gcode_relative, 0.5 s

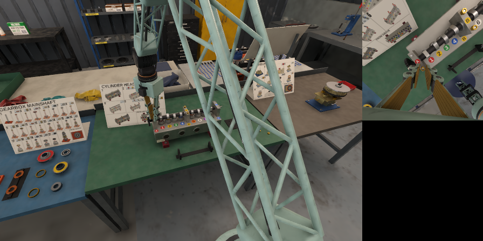R 760 148 1016, 0 0 -100, -74 -68 0, 19. Base. Head -16 43. Camera 59 187 1621, 70 -20 -68, -28 -96 0

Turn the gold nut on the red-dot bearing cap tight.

G91 G1 X-0.5 Y-0.6 Z-0.6 A0.0 B0.0 C23.6 S1.4
